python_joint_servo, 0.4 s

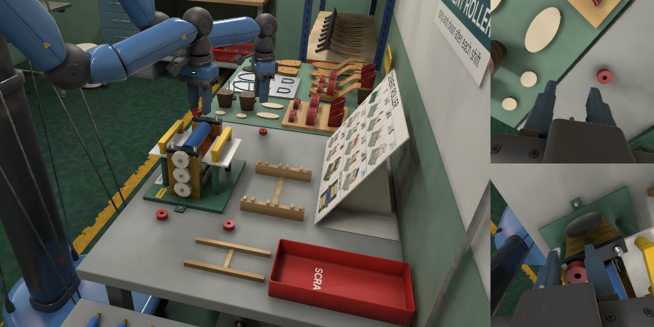R joints -49 23 84 0 -106 -25, 402 154 1008, 0 0 -100, 96 -27 0, 31. L joints 25 21 76 0 -97 5, 520 421 951, 0 0 -100, 49 -87 0, 39. Torso joints 834. Base. Camera 744 -788 1467, -18 82 -54, 97 24 3
right.servo_j([-0.855, 0.394, 1.468, 0.000, -1.859, -0.440])
right.gripper.move(0.031)
left.servo_j([0.435, 0.366, 1.332, 0.001, -1.699, 0.082])
left.gripper.move(0.039)
torso.move(0.834)
base.move(0.000, 0.000, 0.000)

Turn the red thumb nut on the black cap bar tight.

right.servo_j([-0.820, 0.308, 1.595, -0.001, -1.899, -0.473])
left.servo_j([0.437, 0.366, 1.331, 0.002, -1.699, 0.080])
